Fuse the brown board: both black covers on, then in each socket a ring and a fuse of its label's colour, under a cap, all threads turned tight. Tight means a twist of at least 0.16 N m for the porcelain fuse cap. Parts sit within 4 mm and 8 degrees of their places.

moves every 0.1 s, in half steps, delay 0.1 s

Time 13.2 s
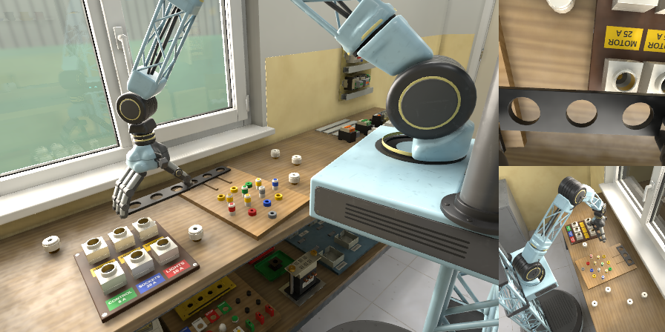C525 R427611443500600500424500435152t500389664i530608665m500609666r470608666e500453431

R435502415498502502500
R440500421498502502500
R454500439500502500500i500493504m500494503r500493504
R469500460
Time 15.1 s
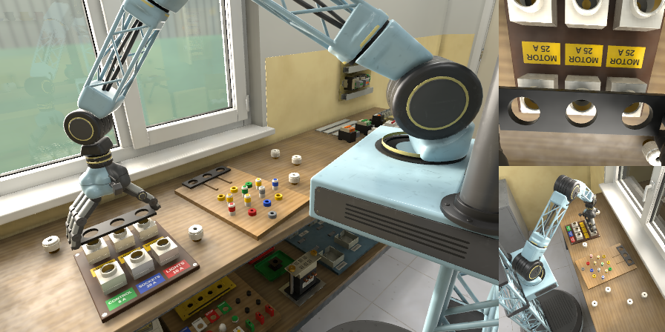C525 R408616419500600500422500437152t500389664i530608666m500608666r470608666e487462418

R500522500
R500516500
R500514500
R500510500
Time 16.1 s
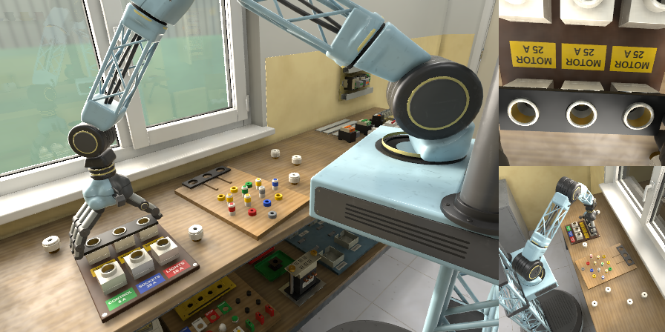C525 R408622419500600500422499437152t500389664i530609666m500609666r470608666e485466418

Rt500499499i500501499m500501499r500501499
R500496502t500498499i500502499m500501499r500502499
R500482502t500495496i500506497m500506497r500506497
R501466504t500493493i500508495m500508495r500508495
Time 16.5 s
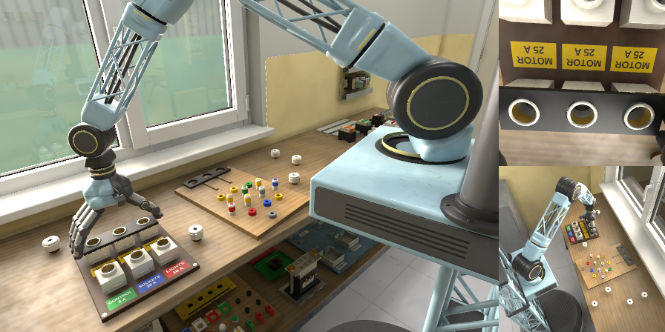C525 R409622419500600500422500437152t500387662i530610665m500610665r470610665e485466418

R513450524t500494495r500507496
R527444552500498500500t500496496
R542458578r500502499
R548476591500498498500e539474544
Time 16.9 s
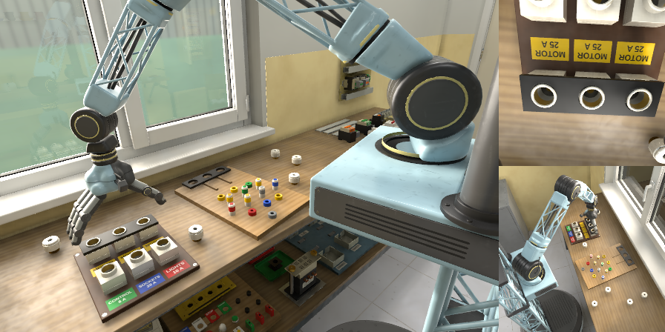C525 R411613424499600500423500436152t500381657i530617661m500617661r470618661e491459420

R552492596500496498500e534484547
R551498598
R551498600500498500500
R549498599500498500500
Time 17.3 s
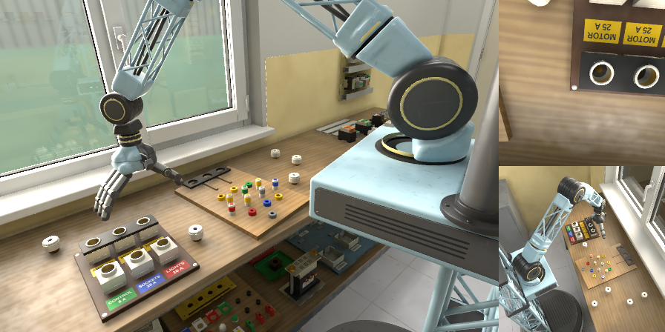C525 R422610444500600500424500435152t500381656i530618661m500617661r470618660e498455431

R552500596500496500500
R553500598
R551500598500498500500
R551500598500496500500
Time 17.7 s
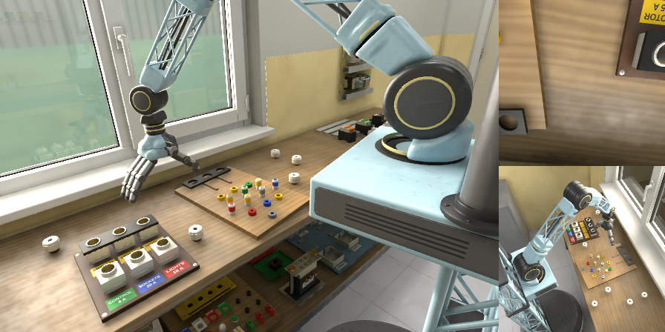C525 R433610465500600500426500433152t500381656i530618661m500617661r470618660e507454443

R551500598
R551500598500498498500
R551500598500498498500
R550500597500496500500
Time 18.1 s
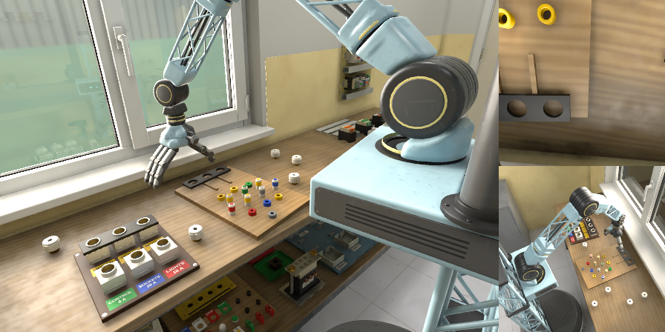C525 R444609486500600500427500431152t500381656i530618661m500617661r470618660e515455455

R550498595
R547500587
R534500565502500500500
R522500543
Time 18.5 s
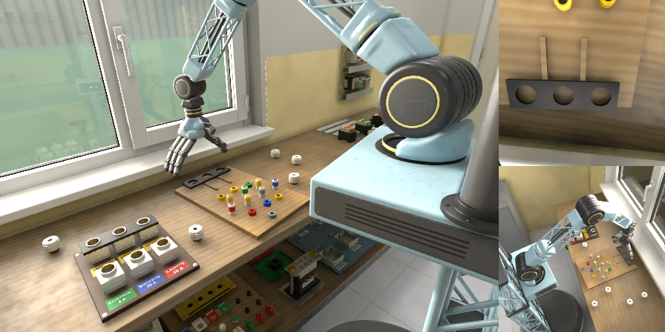C525 R455609506500600499429500430152t500381656i530618661m500617661r470618660e524457465

R511500520
hold
hold
hold
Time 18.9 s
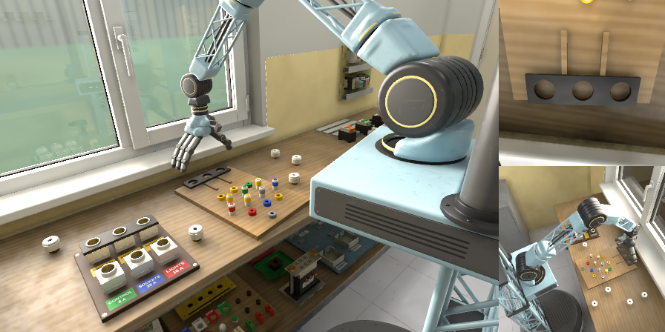C525 R458610512500600500429500430152t500381656i530618661m500617661r470618660e526458468

R500498500500498500500
hold
R500508500
R498526498500498500500
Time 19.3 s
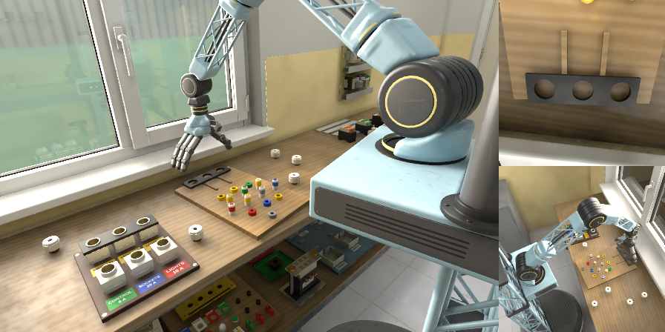C525 R458609512500600500429500429152t500381656i530618661m500617661r470618660e526458468

R498550498
R498574500
R500576500
R500560500
